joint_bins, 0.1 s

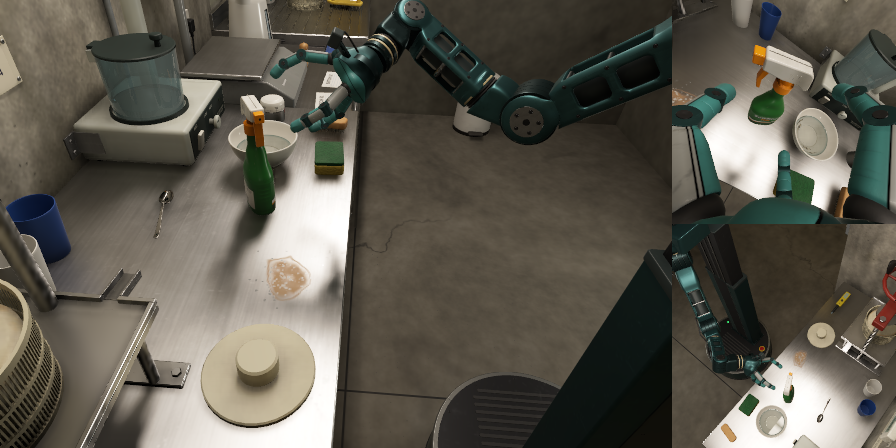R joints -63 40 80 66 -94 55, 198 621 1102, -15 84 -53, 99 15 -4, 122, tips 0 -69 152, 60 35 152, -60 35 153. Torso joints 722. Camera -531 509 1451, 77 4 -64, 7 -100 2

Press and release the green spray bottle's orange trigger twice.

130 126 136 130 124 133 210 128 128 128 128 128 128 128 128 128 128
